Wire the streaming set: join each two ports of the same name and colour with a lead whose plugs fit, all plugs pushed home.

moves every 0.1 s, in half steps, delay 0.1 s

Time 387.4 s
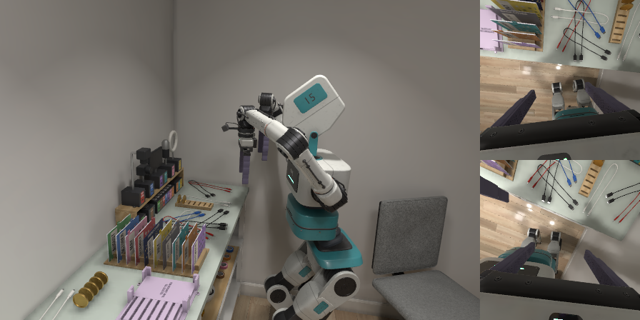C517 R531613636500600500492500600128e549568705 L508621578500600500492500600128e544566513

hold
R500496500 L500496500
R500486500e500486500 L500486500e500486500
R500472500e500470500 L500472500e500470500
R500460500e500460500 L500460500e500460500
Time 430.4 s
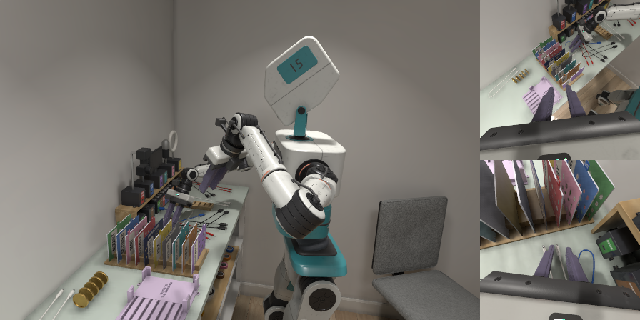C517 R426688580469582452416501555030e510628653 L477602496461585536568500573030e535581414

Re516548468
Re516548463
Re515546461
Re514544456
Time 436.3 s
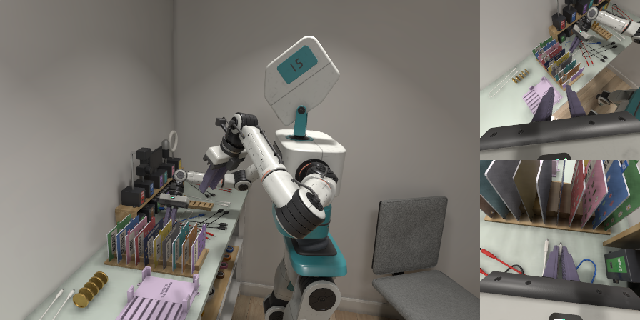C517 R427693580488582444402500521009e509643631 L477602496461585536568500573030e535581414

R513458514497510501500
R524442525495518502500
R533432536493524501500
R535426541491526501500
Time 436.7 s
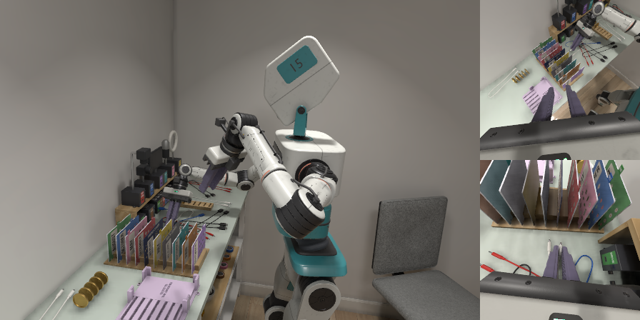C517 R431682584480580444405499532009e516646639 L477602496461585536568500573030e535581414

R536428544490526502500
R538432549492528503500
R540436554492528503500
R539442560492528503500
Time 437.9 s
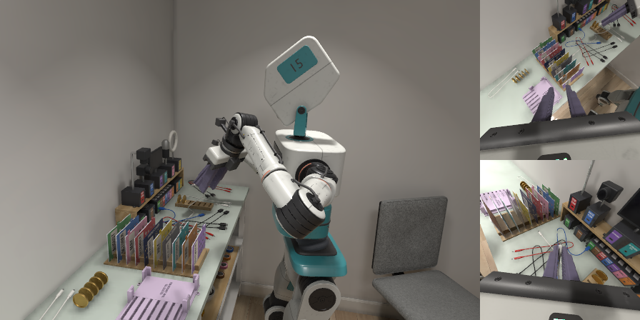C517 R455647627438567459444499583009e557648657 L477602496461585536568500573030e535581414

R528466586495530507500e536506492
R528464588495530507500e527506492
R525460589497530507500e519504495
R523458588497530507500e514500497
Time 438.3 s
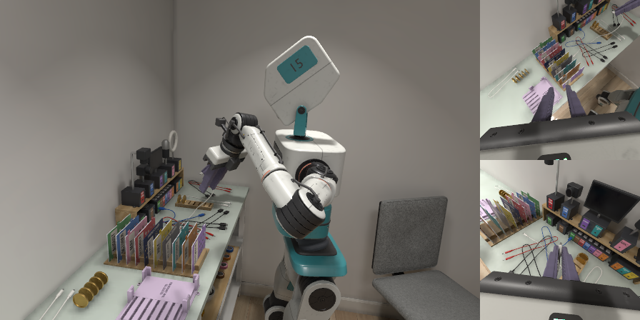C517 R461638646427562472464500593009e563650656 L477602496461585536568500573030e535581414

R524456586499528508500e508498501
R522454586499528508500e504496506
R522452586499530508500e501492509
R522450586499530508500e497488512
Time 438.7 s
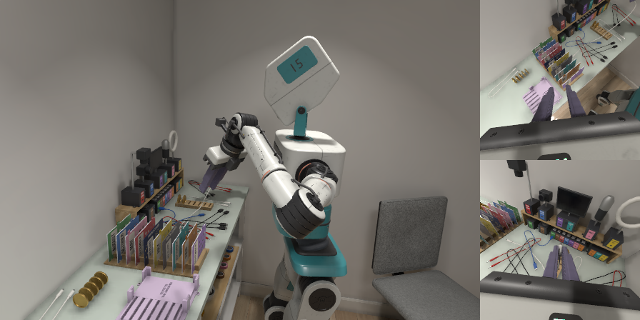C517 R466630663420558485482500598009e565649656 L477602496461585536568500573030e535581414

R520448585501530507500e494486515
R520448585501530507500
R520448585501528509500
R521448583501528509500
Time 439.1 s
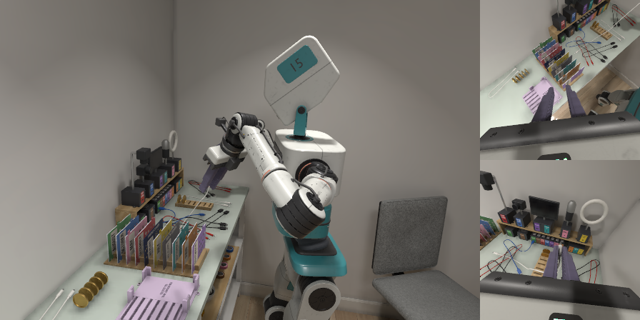C517 R471618682415553504505500600009e563646660 L477602496461585536568500573030e535580414

R521446583503530508500
R523448584503530508500
R524450582503528508500
R522452577503528508500
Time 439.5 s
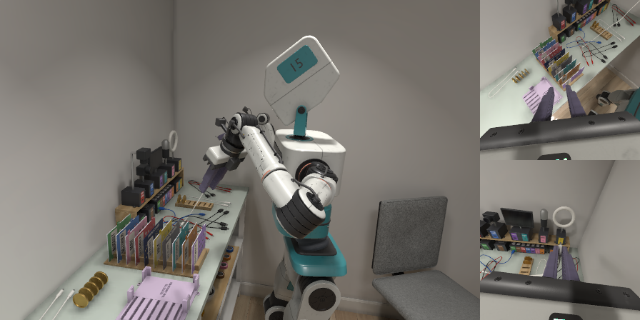C517 R476607700415547523526500597009e562641664 L477602496461585536568500573030e535580414

R516464559502522505500
R512478538503514503500
R507488518
R502496505
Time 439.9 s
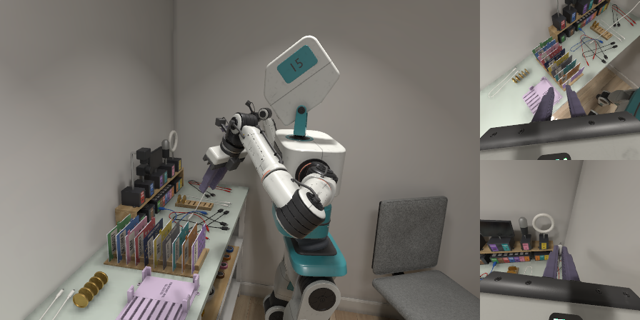C517 R479599714418543537541500591009e561637668 L477602496461585536568500573030e535580414

hold
hold
hold
hold
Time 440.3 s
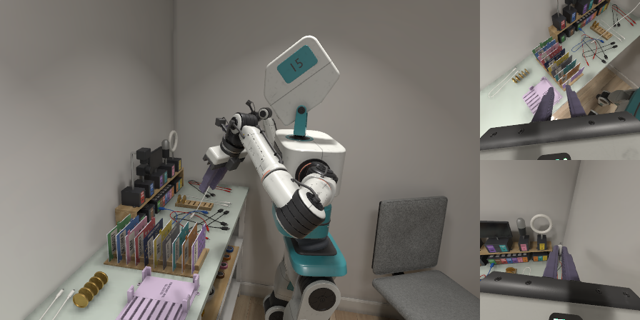C517 R480598714418543538542499591009e561637668 L477602496461585536568500573030e535580414

hold
hold
hold
hold
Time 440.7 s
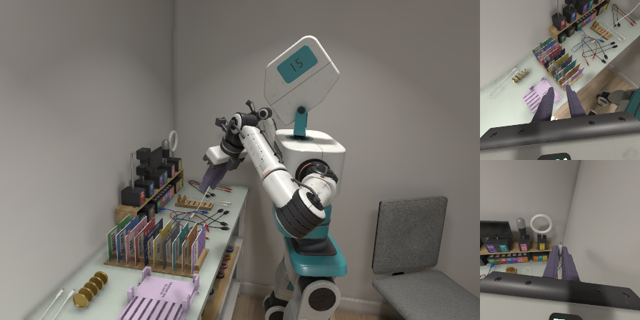C517 R480598714418543538542499591009e561637668 L477602496461585536568500573030e535580414

hold
hold
hold
hold
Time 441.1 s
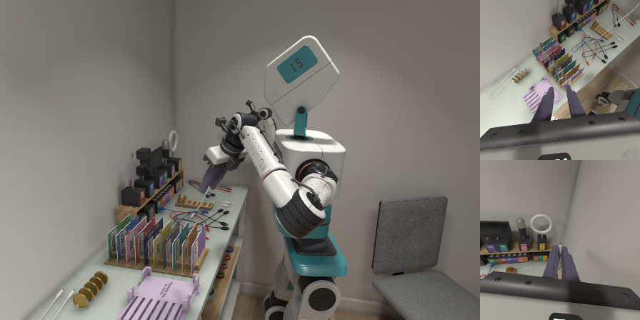C517 R480598714418543538542499591009e561637668 L477602496461585536568500573030e535580414

R495490491499498502500
R487478479500494504500
R478462465502488505500
R470450452503484508500
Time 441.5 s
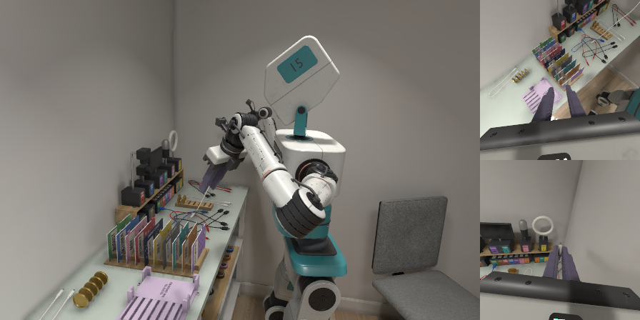C517 R478596712416541536540500592009e560636669 L477602496461585536568500573030e535580414

R467444445503482508500
R466440442503482508500
R468438443502482510500
R468438443502482510500
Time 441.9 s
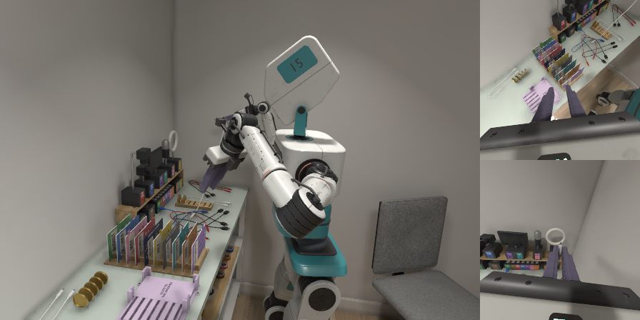C517 R470582699410535525526500596009e555628674 L477602496461585536568500573030e535580414

R467438445502480510500
R467438445501480509500
R472436444500480511500
R474434443502482512500
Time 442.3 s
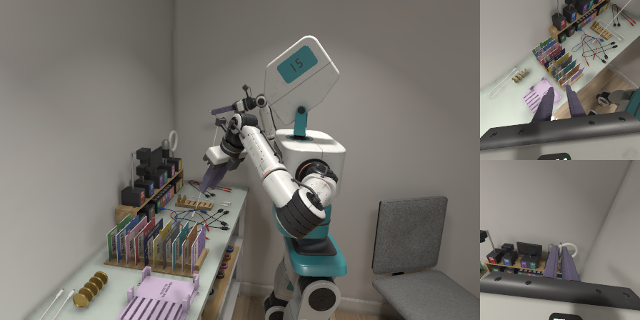C517 R463569686405529512512500599009e552619678 L477602496461585536568500573030e535580414

R473432445502482512500
R475432448500482511500
R476432449500480511500
R477430447500480511500
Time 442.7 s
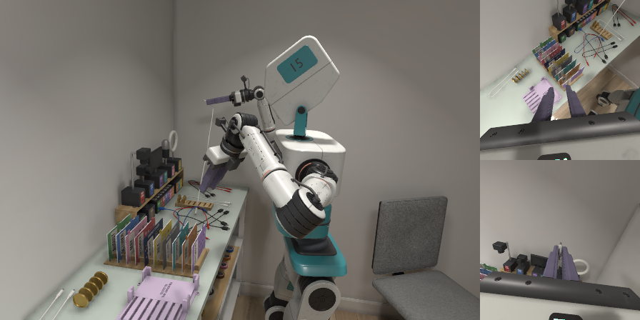C517 R458556676403522500500500600009e551610681 L477602496461585536568500573030e535580414

R479432447499482508500
R481438453499484508500
R485452463499488508500
R491470476499492506500
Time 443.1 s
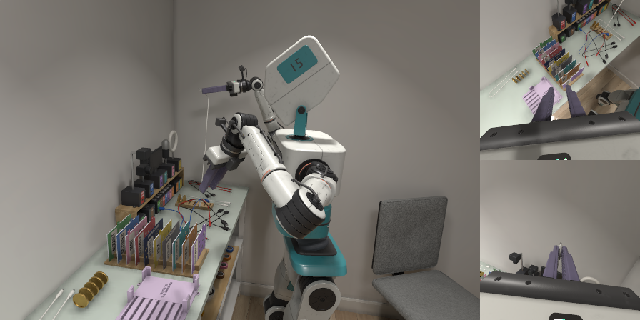C517 R453541664402516486486500599009e552597683 L477602496461585536568500573030e535580414

R496486489
hold
hold
hold
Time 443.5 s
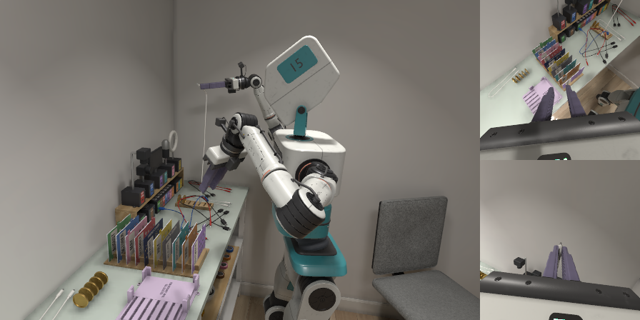C517 R452537661402514483483500598009e552593684 L477602496461585536568500573030e535580414

hold
hold
R501498498500498500500
R498498488499496502500
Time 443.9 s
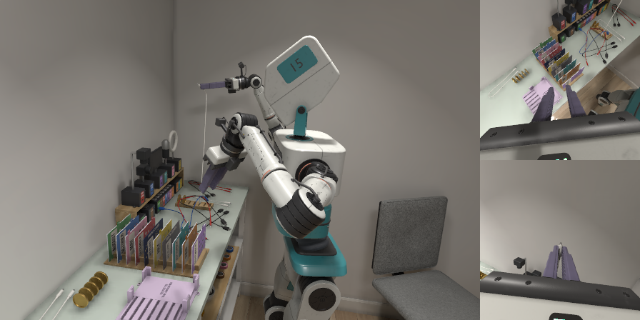C517 R452537661402514483483500598009e552594684 L477602496461585536568500573030e535580414

R495498476498492504500
R493498456498484506500
R493500440497478507500
R492498433496476509500
